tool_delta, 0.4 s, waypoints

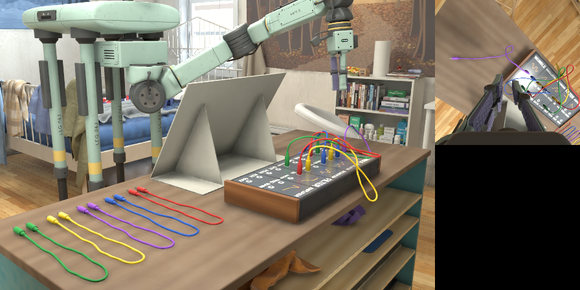R 360 133 1255, 7 99 -8, 3 -9 -100, 18. Base. Camera 368, 0 24 97, 100 0 0

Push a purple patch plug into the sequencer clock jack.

R510418524501496569500 B500500500
